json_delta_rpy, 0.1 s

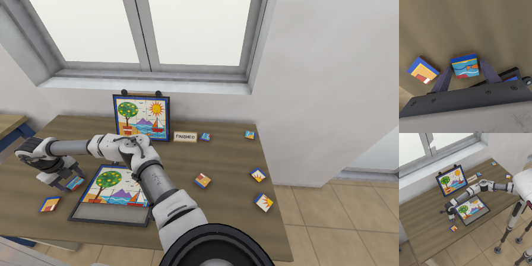R 411 628 19, 0 1 -100, 99 -13 0, 66. Base. Camera 248 21 634, 68 18 -71, 26 -97 0

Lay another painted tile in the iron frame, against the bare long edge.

{"arm": {"grip": 0.41}}
